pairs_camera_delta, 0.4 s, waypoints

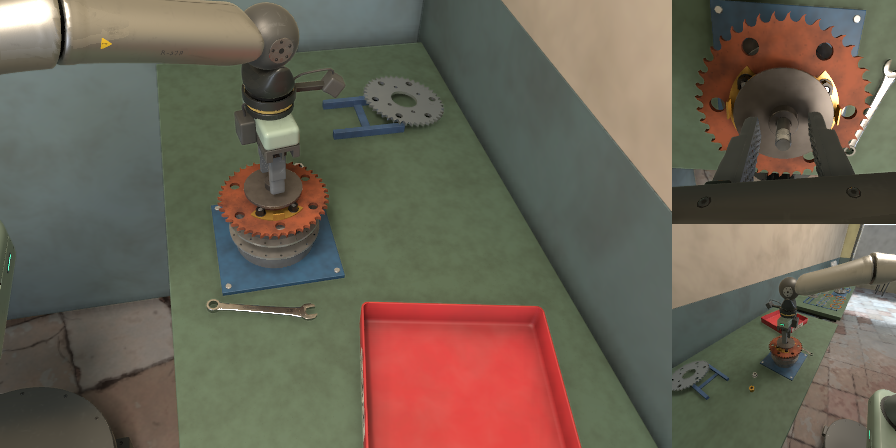R -92 -72 930, -4 68 73, 36 69 -63, 38. Camera 777, 4 -69 -73

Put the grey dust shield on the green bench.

position x=+0 y=+5 z=+7 rotation rx=+0.0 ry=+0.0 rz=-0.1
